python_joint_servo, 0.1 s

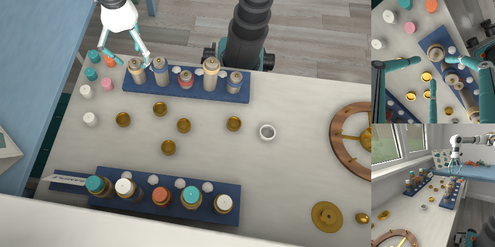R joints 117 87 -109 123 -89 91 98, 377 -357 159, 0 0 -100, -46 89 0, 60, tips 0 -37 199, 32 18 199, -31 18 199. Torso joints 263. Base. Camera 812 -128 779, -38 -8 -92, -14 99 -3
arm.servo_j([2.036, 1.522, -1.894, 2.144, -1.551, 1.582, 1.716])
arm.gripper.move(0.060)
arm.move_thumb(0.000, -0.037, 0.199)
arm.move_index(0.032, 0.018, 0.199)
arm.move_middle(-0.031, 0.018, 0.199)
torso.move(0.263)
base.move(0.000, 0.000, 0.000)

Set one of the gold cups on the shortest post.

arm.servo_j([2.071, 1.338, -2.023, 2.034, -1.534, 1.462, 1.754])
arm.gripper.move(0.054)
arm.move_thumb(0.000, -0.033, 0.199)
arm.move_index(0.027, 0.016, 0.199)
arm.move_middle(-0.027, 0.016, 0.199)
